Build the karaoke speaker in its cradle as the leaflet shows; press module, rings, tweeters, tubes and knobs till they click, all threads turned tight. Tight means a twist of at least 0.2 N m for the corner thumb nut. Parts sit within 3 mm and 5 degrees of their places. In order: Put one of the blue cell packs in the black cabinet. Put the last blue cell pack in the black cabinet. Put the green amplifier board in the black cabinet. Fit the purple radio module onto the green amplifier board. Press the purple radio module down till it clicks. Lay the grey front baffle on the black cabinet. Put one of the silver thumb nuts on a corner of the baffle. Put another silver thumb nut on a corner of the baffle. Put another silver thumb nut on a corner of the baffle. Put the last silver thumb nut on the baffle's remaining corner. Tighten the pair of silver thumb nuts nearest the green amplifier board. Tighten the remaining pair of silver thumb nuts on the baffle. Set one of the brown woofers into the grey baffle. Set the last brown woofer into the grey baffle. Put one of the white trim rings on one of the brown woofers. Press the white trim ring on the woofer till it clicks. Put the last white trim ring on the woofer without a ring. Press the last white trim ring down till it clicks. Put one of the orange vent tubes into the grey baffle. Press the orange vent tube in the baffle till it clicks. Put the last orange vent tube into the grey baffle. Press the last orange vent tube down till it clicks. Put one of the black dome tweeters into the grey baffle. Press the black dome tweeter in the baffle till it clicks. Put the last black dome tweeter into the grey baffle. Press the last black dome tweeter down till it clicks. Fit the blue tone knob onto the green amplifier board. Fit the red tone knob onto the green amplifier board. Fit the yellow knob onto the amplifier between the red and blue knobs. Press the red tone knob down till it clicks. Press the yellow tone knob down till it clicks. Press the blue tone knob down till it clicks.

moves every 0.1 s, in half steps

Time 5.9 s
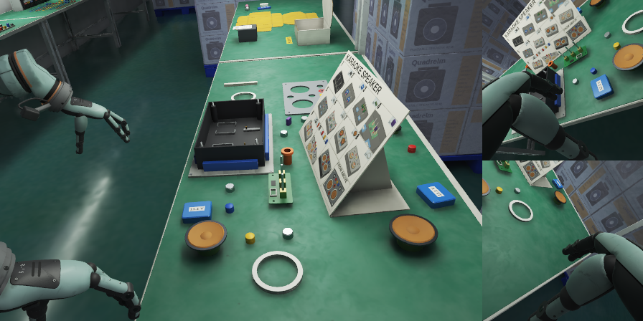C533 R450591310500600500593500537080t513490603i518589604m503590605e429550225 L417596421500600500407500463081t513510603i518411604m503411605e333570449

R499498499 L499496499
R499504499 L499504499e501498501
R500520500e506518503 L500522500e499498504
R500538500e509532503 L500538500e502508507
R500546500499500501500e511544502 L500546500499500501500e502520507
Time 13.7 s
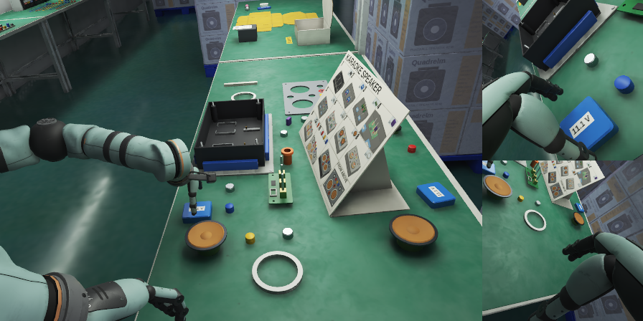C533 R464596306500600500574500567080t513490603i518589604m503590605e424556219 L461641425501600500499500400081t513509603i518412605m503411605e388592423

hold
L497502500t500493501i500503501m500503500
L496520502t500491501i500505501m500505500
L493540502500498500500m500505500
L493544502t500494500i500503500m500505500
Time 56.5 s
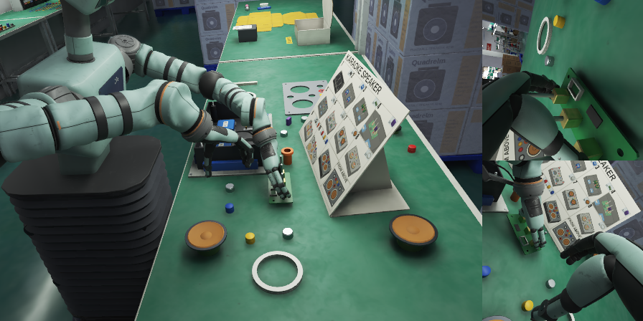C533 R484610410500600500592500539072t512497605i517581605m504581606e403557358 L515648443543590499501500600081t513520598i517405601m503409605e467611532

Lt500501499m500505501
Li500498499m500504500
Lt500501500m500505500
Lt500498501i500499500m501500500
Lt500494503i500503502m500500501
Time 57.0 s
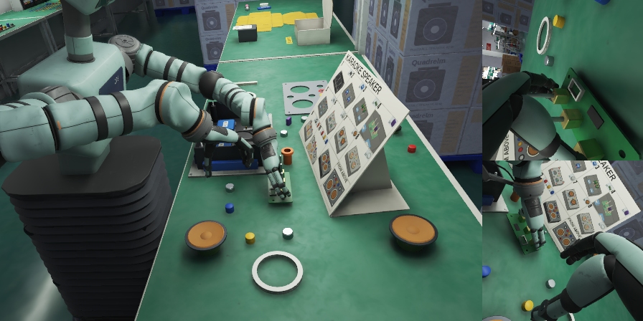C533 R484610410500600500592500539072t512497605i517581605m504581606e403557358 L515648443543590499501500600081t513520598i517403600m504413605e467611532

Lt500492503i500505502m500501500
Lt500495502m500503500
Lt500496502i500504502m500506501
Lm500507501
hold
Li500504501
hold
L497486503
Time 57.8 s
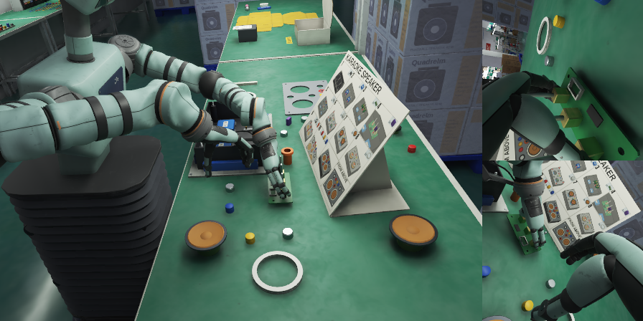C533 R484610410500600500592500539072t512497605i517581605m504581606e403557358 L515648443543590500501500600081t512517600i517407602m503414605e467611532

L497464506
L495438514
L490414529
L486412547
L482422566
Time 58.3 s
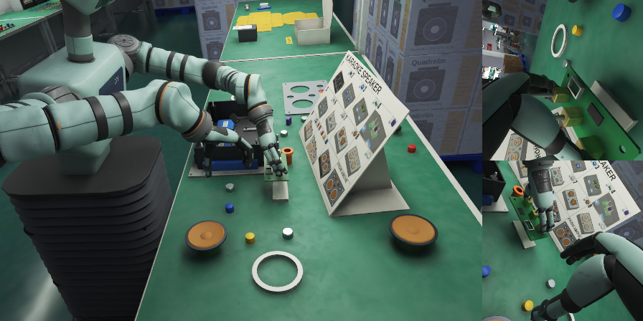C533 R484610410500600500592500539072t512497605i517581605m504581606e403557358 L513632449543590499501500600081t513516600i518408602m503414606e471604539

L479440584
L475464600
L473484608
L470496611
L471502610501502501500t498497500
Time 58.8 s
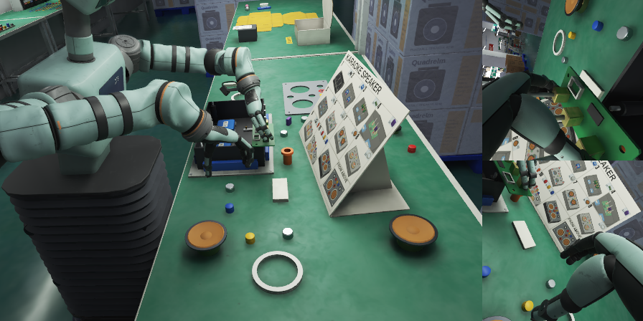C533 R484610410500600500592500539072t512497605i517581605m504581606e403557358 L507623475543590499501501600081t513516600i518408602m503414606e469602566

L471506610
L473506611
L473502608
L475502597
L479508579
